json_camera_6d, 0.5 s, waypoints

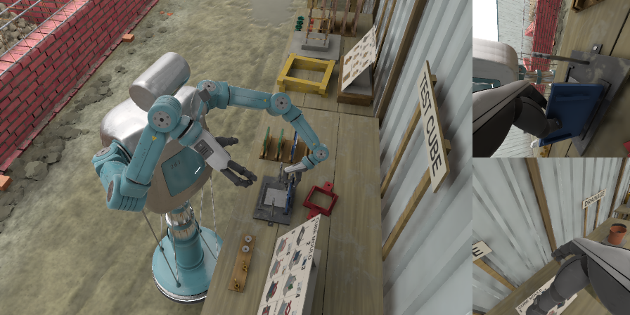R 16 5 896, 66 14 74, 35 81 -47, 96, tips 15 -12 123, 21 106 124, 4 106 125. L 243 141 1651, -16 96 21, 95 21 -23, 0, tips 16 -35 124, 16 -55 125, 6 -45 63. Base. Camera 1421, -2 -68 -73
{"right": {"position": [0.016, 0.005, 0.896], "rotation": [0.663, -0.566, -0.490, 0.347, 0.813, -0.468], "gripper": 0.096, "thumb": [0.015, -0.012, 0.123], "index": [0.021, 0.106, 0.124], "middle": [0.004, 0.106, 0.125]}, "left": {"position": [0.243, 0.141, 1.651], "rotation": [0.269, -0.165, 0.949, 0.950, 0.205, -0.234], "gripper": 0.000, "thumb": [0.016, -0.035, 0.124], "index": [0.016, -0.055, 0.125], "middle": [0.006, -0.045, 0.063]}, "base": [0.000, 0.000, 0.000]}

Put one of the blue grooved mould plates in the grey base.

{"right": {"position": [0.015, 0.005, 0.896], "rotation": [0.663, -0.566, -0.490, 0.348, 0.812, -0.468], "gripper": 0.096, "thumb": [0.015, -0.012, 0.123], "index": [0.021, 0.106, 0.124], "middle": [0.004, 0.106, 0.125]}, "left": {"position": [0.243, 0.144, 1.656], "rotation": [0.264, -0.163, 0.951, 0.953, 0.197, -0.231], "gripper": 0.000, "thumb": [0.017, -0.064, 0.111], "index": [0.023, -0.026, 0.109], "middle": [0.006, -0.045, 0.062]}, "base": [0.000, 0.000, 0.000]}
